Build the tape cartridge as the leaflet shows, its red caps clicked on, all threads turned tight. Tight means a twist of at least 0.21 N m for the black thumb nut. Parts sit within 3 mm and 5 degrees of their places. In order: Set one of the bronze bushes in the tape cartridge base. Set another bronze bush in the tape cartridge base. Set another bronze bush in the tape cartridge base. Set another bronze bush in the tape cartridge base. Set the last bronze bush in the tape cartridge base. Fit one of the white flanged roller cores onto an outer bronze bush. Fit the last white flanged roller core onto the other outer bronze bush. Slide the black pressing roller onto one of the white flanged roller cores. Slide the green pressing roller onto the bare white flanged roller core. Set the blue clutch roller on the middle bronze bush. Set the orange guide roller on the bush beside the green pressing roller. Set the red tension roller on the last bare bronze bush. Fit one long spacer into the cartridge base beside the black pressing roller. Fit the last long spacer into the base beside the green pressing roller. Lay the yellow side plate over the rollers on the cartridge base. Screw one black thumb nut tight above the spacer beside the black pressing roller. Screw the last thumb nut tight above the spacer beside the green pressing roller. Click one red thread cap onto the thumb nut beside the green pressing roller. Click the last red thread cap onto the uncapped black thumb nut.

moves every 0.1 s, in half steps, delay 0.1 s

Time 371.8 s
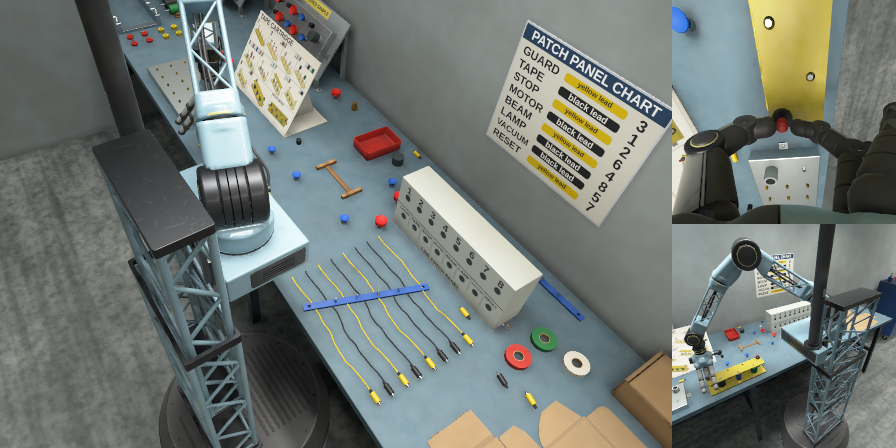C549 R411785603500600500409500458015t500479658i530625657m500517660r470621660e427626533

R500498500m500495500r500504496
R500494500t500501499i500499501m500499499
R500494500t500502499i500495505m500498498r500501499
R500494500t500504499i500493506m500497498r500499500
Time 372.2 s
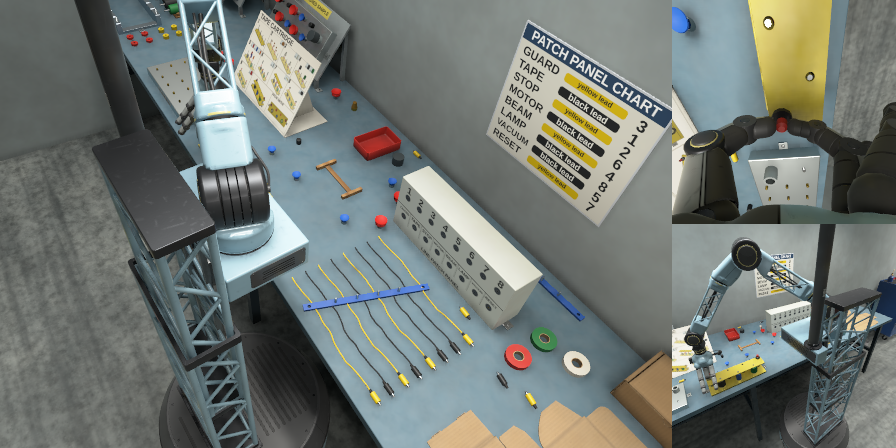C549 R411785603500600500409500458012t500478658i530625657m500514661r470620661e427625533

R500492500i500493506r500499501
Ri500495504r500499500
Ri500495504r500501499
hold
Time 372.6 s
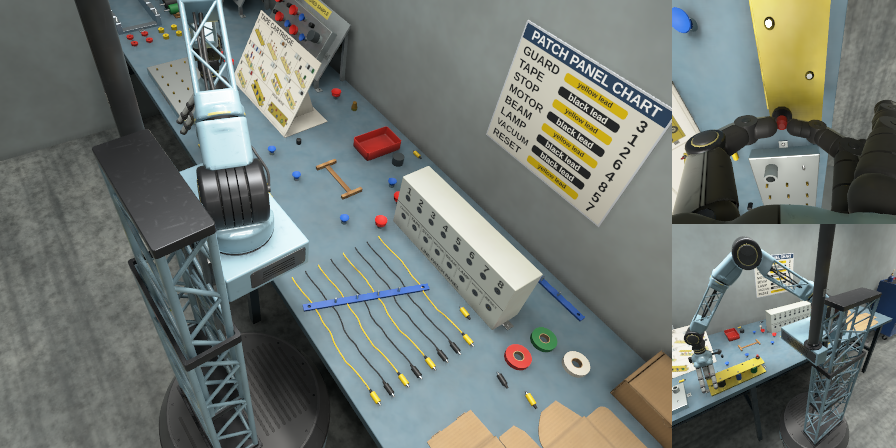C549 R411783603500600500409500458010t500480658i530618663m500513660r470617664e427625532

Rr500496503
Rt500502499m500498499r500496503
R500498498t500501500i500501499m500499500r500499501
Rt500499500m500501500r500502498
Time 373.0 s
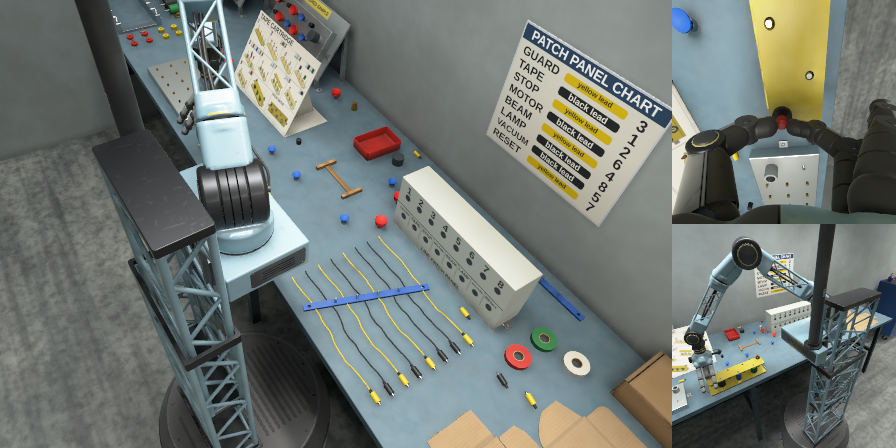C549 R411783603500600500409500458010t500480658i530614666m500513660r470614665e427625532

hold
Rt500499500m500501500
Rt500498500m500502500
Rt500496500m500504500
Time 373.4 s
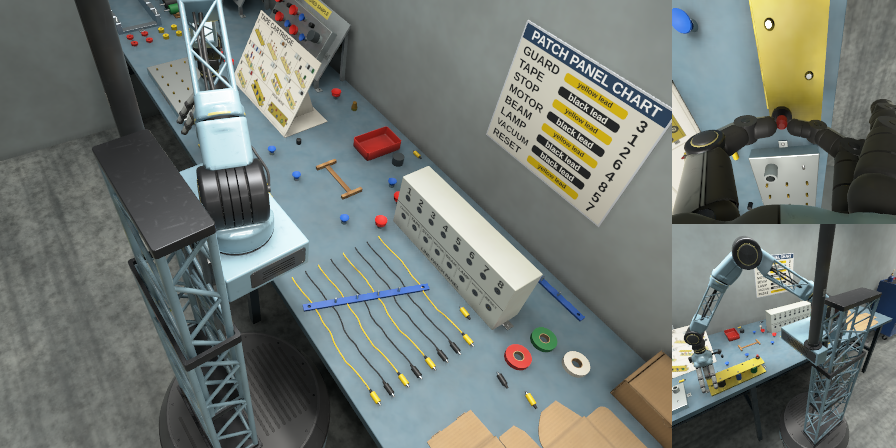C549 R411783603500600500409500458012t500479659i530615665m500514660r470616664e427625532

R502498500t500492501i500503498m500508500r500503498
Rt500495499i500506495r500506496
R502490500t500498499i500507494r500506495
R500478498t500501499i500506495m500503500r500505496
